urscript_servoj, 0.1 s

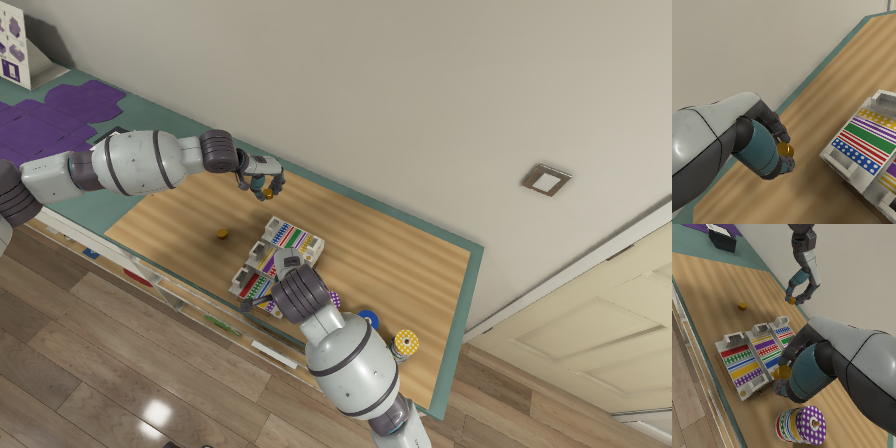R joints 59 37 -43 131 43 -90 32, 565 -41 178, 0 0 -100, 84 55 1, 24, tips 21 35 153, 30 80 155, 5 79 154. L joints 91 46 -77 95 60 -58 30, 818 173 148, 1 0 -100, -93 37 -1, 25, tips 21 -33 153, 29 -78 154, 6 -78 155. Torso joints 510. Base. Camera 280 -222 944, 55 16 -82, 42 -90 10
servoj([1.0310, 0.6375, -0.7576, 2.2906, 0.7552, -1.5781, 0.5542]) # right
rq_move(203) # right
set_thumb([0.021, 0.035, 0.153]) # right
set_index([0.030, 0.080, 0.155]) # right
set_middle([0.005, 0.079, 0.154]) # right
servoj([1.5900, 0.8071, -1.3417, 1.6516, 1.0430, -1.0095, 0.5282]) # left
rq_move(202) # left
set_thumb([0.021, -0.033, 0.153]) # left
set_index([0.029, -0.078, 0.154]) # left
set_middle([0.006, -0.078, 0.155]) # left
set_torso([0.510])
set_base([0.000, 0.000, 0.0000])

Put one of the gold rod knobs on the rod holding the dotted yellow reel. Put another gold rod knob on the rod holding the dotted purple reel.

servoj([1.0107, 0.7464, -0.6680, 2.3159, 0.8348, -1.5647, 0.5371]) # right
rq_move(235) # right
set_thumb([0.023, 0.045, 0.151]) # right
set_index([0.029, 0.072, 0.153]) # right
set_middle([0.006, 0.076, 0.153]) # right
servoj([1.5974, 0.7858, -1.3343, 1.7417, 1.0306, -1.0660, 0.5732]) # left
rq_move(233) # left
set_thumb([0.021, -0.036, 0.152]) # left
set_index([0.030, -0.077, 0.154]) # left
set_middle([0.005, -0.077, 0.154]) # left
set_base([0.000, 0.000, -0.0001])
